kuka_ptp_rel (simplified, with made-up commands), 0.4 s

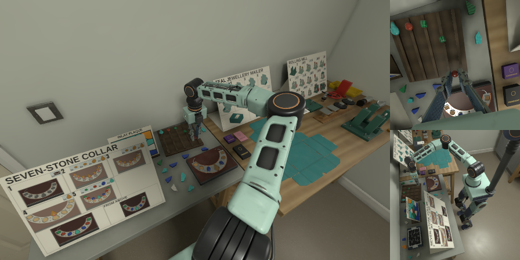R joints 66 76 79 92 -78 79 24, 540 -205 932, 2 -2 -100, -1 -100 2, 19. Torso joints 415. Base. Head -29 43. Camera -7 96 1557, 64 -35 -68, -48 -88 0

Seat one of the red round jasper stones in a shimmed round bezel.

PTP_REL {A1 10.04, A2 -2.39, A3 2.14, A4 19.62, A5 -1.48, A6 -2.45, A7 4.68}
GRIP(17.0)
